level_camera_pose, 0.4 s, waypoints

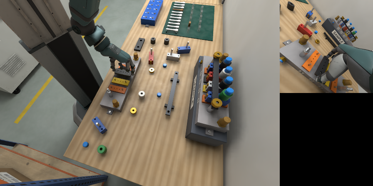R -97 466 391, -3 100 -9, 96 0 -29, 51, tips 14 1 124, 15 91 125, 6 43 71. Base. Camera 524, -4 86 50, 100 5 0
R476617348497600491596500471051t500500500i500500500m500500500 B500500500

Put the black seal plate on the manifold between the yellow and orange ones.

R476619348497600491596500471036t500503500i500497500
